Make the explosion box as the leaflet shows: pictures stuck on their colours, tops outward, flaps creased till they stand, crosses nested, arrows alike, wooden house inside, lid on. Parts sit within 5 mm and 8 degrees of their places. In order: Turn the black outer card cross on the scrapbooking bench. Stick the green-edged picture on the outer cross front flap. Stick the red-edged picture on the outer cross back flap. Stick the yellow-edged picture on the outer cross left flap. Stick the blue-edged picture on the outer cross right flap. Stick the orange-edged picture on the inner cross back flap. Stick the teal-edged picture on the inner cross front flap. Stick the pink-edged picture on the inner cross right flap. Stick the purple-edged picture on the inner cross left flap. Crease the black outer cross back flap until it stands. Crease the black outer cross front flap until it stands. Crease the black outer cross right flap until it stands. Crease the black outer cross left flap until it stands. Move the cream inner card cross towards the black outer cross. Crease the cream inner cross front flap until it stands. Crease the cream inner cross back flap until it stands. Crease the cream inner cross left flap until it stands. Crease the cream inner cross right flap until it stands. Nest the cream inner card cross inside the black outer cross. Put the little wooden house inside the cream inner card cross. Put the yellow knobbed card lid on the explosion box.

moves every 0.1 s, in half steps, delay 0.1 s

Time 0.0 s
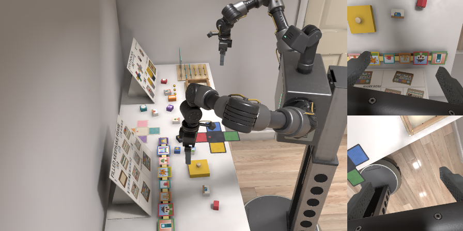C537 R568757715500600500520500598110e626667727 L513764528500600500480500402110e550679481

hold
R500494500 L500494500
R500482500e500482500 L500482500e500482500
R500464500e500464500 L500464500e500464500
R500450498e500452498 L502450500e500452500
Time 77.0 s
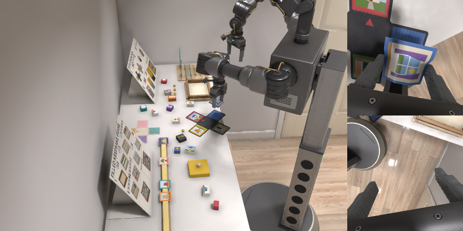C537 R587760726500600500447500585095e633670761 L560813684500600500565500576066e537718635

hold
L499518498
L499536498
L500554500e512532505
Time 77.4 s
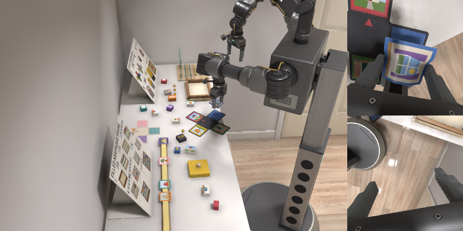C537 R587760726500600500447500585095e633670761 L560816684500600500564500576066e538719635

L501560502503498501500e514538504
L500560500e514538504
L502554499
L502544499500500500500
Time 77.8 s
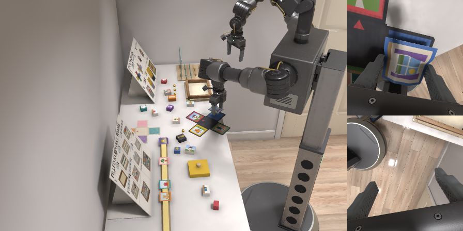C537 R587760726500600500447500585095e633669761 L560828684500600500564500577066e540726635

L500534500500500500511
L499520498
hold
hold
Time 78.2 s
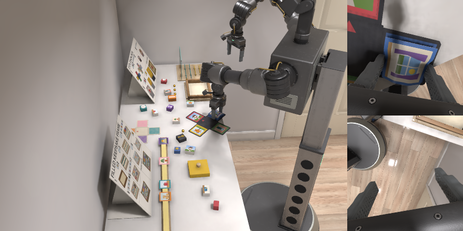C537 R587760726500600500447500585095e633670761 L560834684500600500564500577066e543731636

hold
hold
L500498500
L500492500
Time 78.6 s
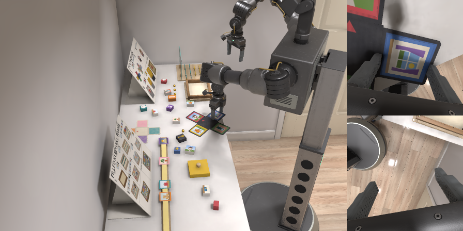C537 R587760726500600500447500585095e633670761 L560834684500600500564500577077e542731636

L500486500500500500460
L503488498500500500460
L506494494500500500460
hold
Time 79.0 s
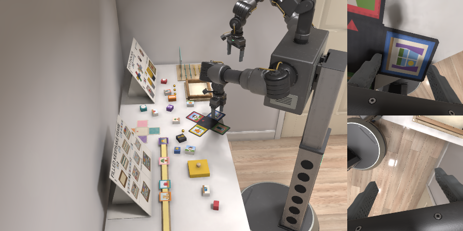C537 R587760726500600500447500585095e633670761 L560832684500600500564500577069e542730635

L501500497500500500460
L500500500500500500466
hold
hold
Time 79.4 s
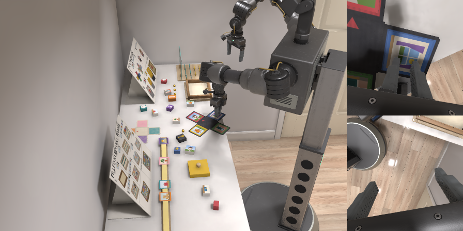C537 R587760726500600500447500585095e633670761 L561832683500600500564500577013e541730635

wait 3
L502506499
L502512499
L499514498
L497510499
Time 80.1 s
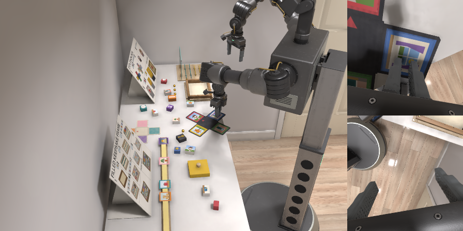C537 R587760726500600500447500585095e633670761 L561833683500600500564500577013e542731635

L500506500
L500502500
L498498501
L494492506
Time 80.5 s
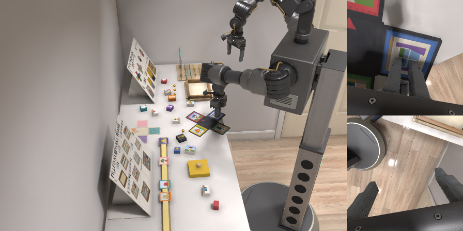C537 R587760726500600500447500585095e633670761 L561834683500600500564500577013e542732635

L482492517
L474496524
L479504516
L491510508
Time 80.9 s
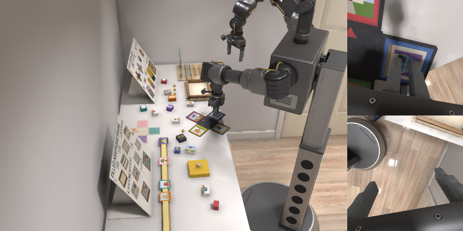C537 R587760726500600500447500585095e633670761 L558833685500600500564500577013e543731637

L498508501
hold
hold
hold
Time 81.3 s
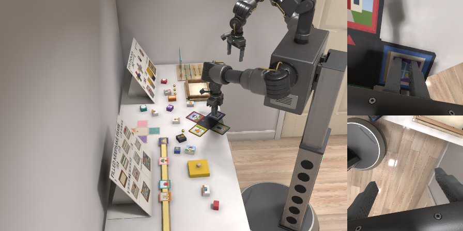C537 R587760726500600500447500585095e633670761 L556834687500600500564500577013e544731637

R490508494500484500469 L500480500
R476516486500468500500 L499454498
R461524476500448500500 L497422495
R451532470500432500500 L494402485
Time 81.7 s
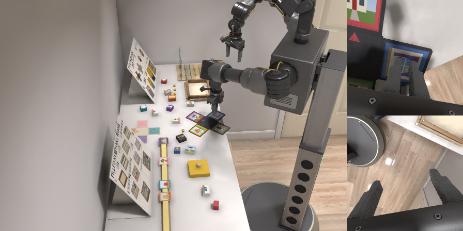C537 R585761725500600500438500578080e630670760 L556830687500600500564500577013e542728637

R443538465500420500500e434516469 L482394460
R438542464501414502500e427520461 L469396433
R435542463501410502500e428522458 L458408411
R436542460500410500500e432522458 L454420399e434424413
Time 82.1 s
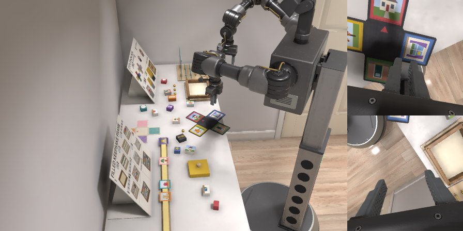C537 R574769719500600500406500535064e616674754 L553809680499600501564500577013e531714629

R437544462500410500500e435522454 L453424393e439424406
R438542464499412503500e437522451 L454426395e450426400
R438544464499410503500e441520449 L454426395e460416398
R438542464501410502500 L454426395e469416393
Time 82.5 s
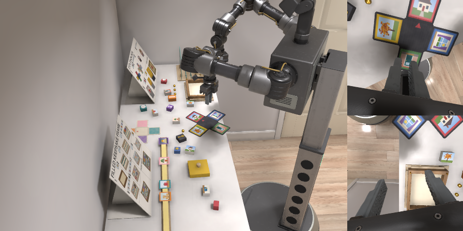C537 R559779710500600499407500464064e602679744 L542791656500600501564499577013e519699609

R437542462501410502500 L453424393e476428385
R437542462501410502500 L453426393e482442379
R435544463500408500500 L453426393e491446376
R438542464500410500500e456542442 L453428398e501446377
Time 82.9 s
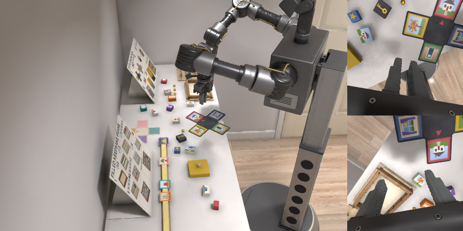C537 R546788702500600500448500414064e590683731 L533775635500600501564499577013e513683585

R438542464498410501500e459552445 L458434406e515438388
R439542466499414503500e464552445 L466442420e520446406
R445538469499422503500e468552444 L475456440e518464427
R453532474501432502500e475548452 L483470459
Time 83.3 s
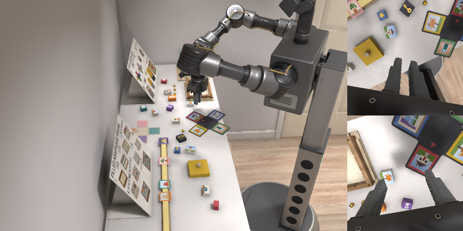C537 R533797694501600500509500400064e581693718 L525762617500600501564499577013e515672562

R463524480501446502500e482538460 L490484478
R473518485500462500500e486530471
R487510494500480500500e493520488
Re497508499
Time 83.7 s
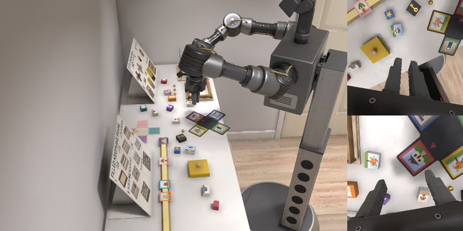C537 R526802690501600500542500409064e577701710 L523760612500600501564499577013e517669555

hold
hold
hold
B501500502
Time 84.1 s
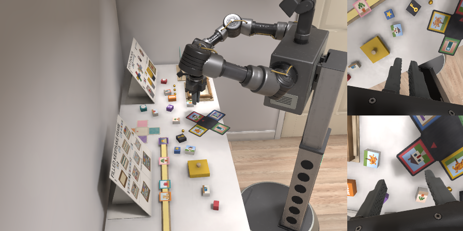C537 R526802690500600500544500410064e577702709 L523760613500600500564500577013e517669555

B503500508
B505500517
B508500526
R498500496500500500500 L498500496 B511500535
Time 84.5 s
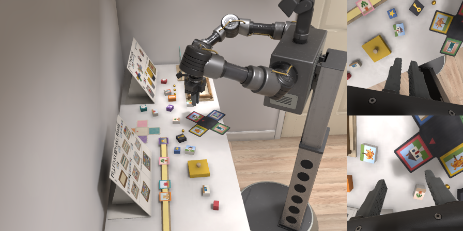C537 R522802687500600500546500411064e574702708 L522759609500600500561500579013e518669553

B513501543
B515501550
R499500498 B518501556
R499500498 L501500497 B520501562
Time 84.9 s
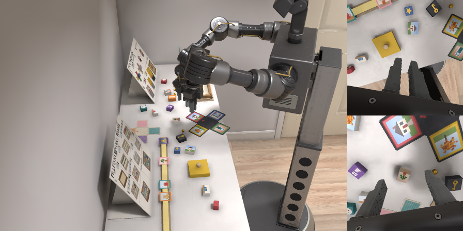C537 R508802671500600500558500419064e558702700 L518759594500600500550500587013e522669539

B521501568
B523502574
B524502576
B525502578
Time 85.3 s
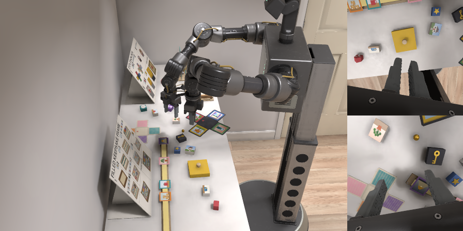C537 R490802643500600500574500433064e534703683 L517760570500600500530500595013e532669517

B525502580
B525502581
B525502581
B526502580
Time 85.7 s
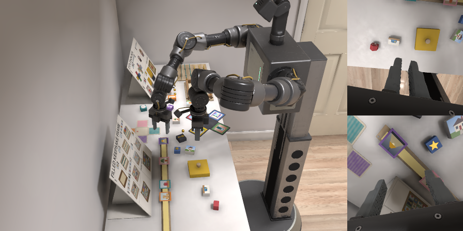C537 R478802607500600500588500453064e511703657 L522760543500600500506500600013e549669496

B525502578
B523502574
B522502570
B521502565
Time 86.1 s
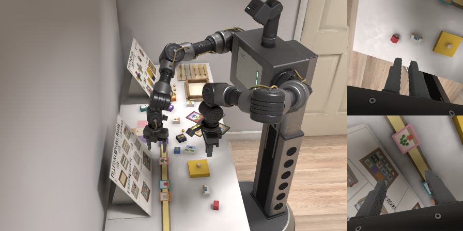C537 R475802575500600500596500472064e495703626 L531760522500600500485500599013e570669479

B519502559
B517501553
B514501545
B512501539
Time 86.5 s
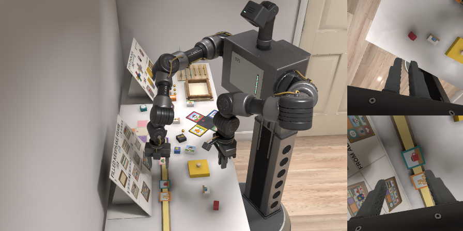C537 R478802544500600500600500492064e488703601 L544760503500600500466499594013e589669470

B510501531
R501498503 L499498502 B507501522
R498500503 B504501513
L497500505
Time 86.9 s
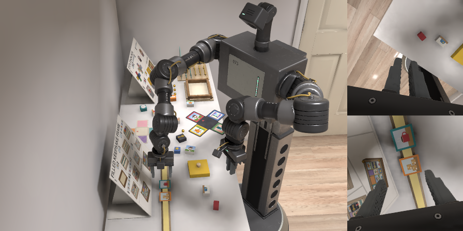C537 R481802532500600500600500501064e486703587 L550760496500600500458499591013e599669467

hold
L500498503
hold
L501500498
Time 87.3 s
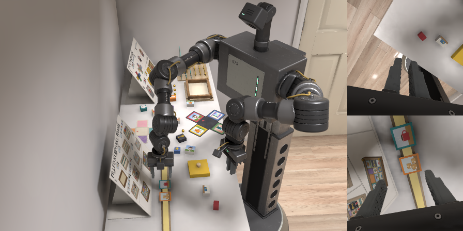C537 R481802532500600500600500501064e486703586 L550759496500600500458500591013e600669466

R500500500
hold
hold
R506524492500498500500 B500500500
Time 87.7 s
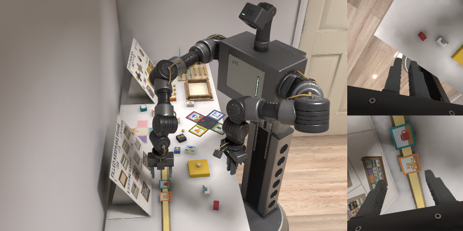C537 R481802531500600500600500501064e486703586 L550760496500600500457500591013e600669466

R511548481e522554479
R516556477500496500500e527564480
R511546481e524552483
R506526487
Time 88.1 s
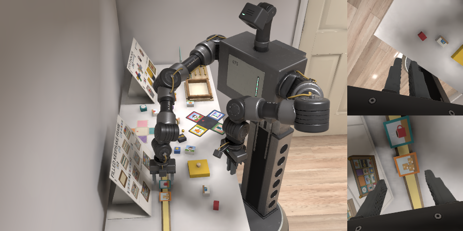C537 R483811528500600500600500503064e490711583 L551760496500600500457500590013e600669466

R502510497
hold
hold
hold
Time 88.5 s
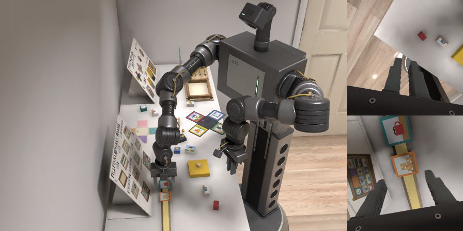C537 R484813527500600500600500503064e492715581 L551760496500600500457500591013e600669466

R500522500
R502546501
R502564501500498500500e522560496
R499566502e527564492
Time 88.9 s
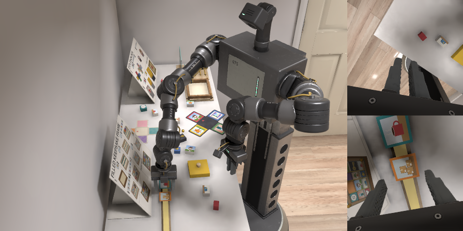C537 R484819527500600500600500503064e493718581 L551760496500600500457500591013e600669466

R500560503e528560495
R503546500e529548494
R500526500
hold
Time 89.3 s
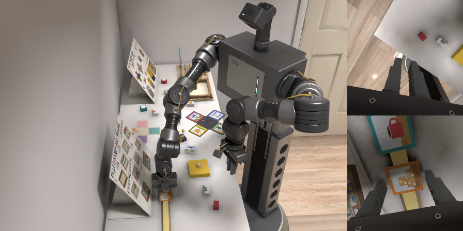C537 R484831527500600500600500504064e499730580 L550760496500600500457500591013e600669466

hold
R500500500500500500487
hold
hold
hold
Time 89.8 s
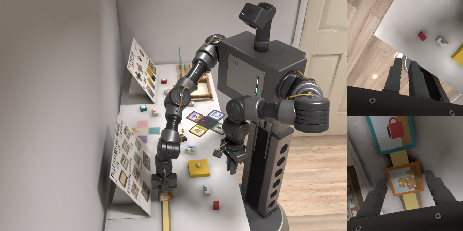C537 R484831527500600500600500504062e500732579 L550760496500600500457500591013e600669466

hold
hold
R500474500
R499448504
R495420521
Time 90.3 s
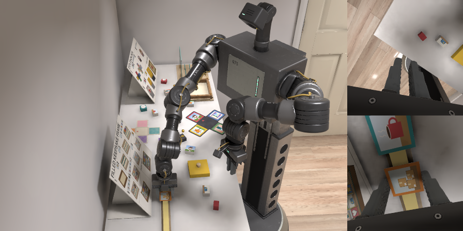C537 R484830527500600500600500504054e499730580 L550760496500600500457500591013e600669466

R493406544
R485418580
R480442615
R479460634
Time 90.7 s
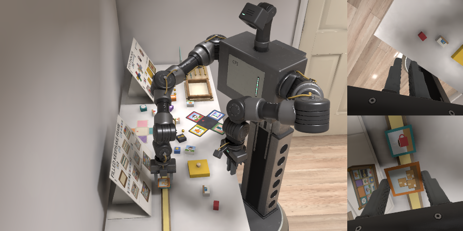C537 R483812536499600500600501504054e482715591 L551760496500600500457500591013e600669466

R478466639501502498500
R479468641501502498500
R479468642
R479470642
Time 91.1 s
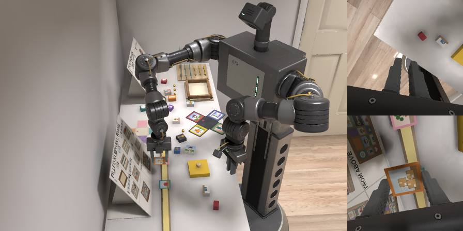C537 R478804563499600499600501503054e464708616 L550760496500600500457500591013e600669466

R477470640e466466632
R469470637
R457468634
R442466628
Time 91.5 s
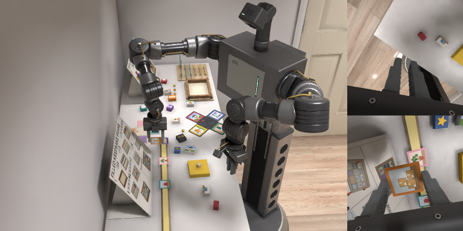C537 R473799588499600499600501503054e456702644 L550760496500600500457500591013e600669466

R428466620501502498500
R419466614
R417464611
R416464609e528478596
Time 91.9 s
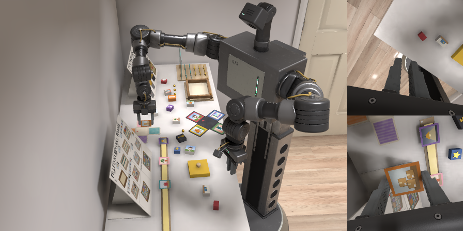C537 R458791617500600499600500503054e457698673 L550760496500600500457500591013e600669466

R416466609
R417474608
R420492603
R440546578
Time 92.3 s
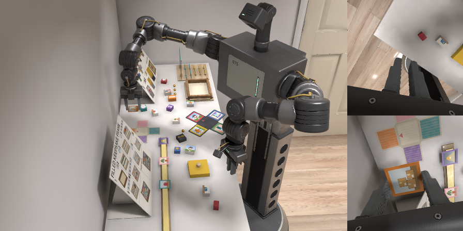C537 R441784639500600499600500503054e463695692 L551760496500600500457500591013e600669466

R465600546
R485622518
R495614504e487546476
R500588497e486534475
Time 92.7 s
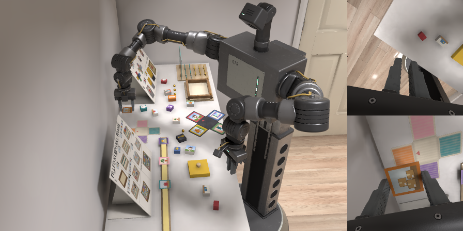C537 R432799651501600500600499503054e464703695 L550759496500600500457500591013e600669466

R502560497
R504532498
hold
hold
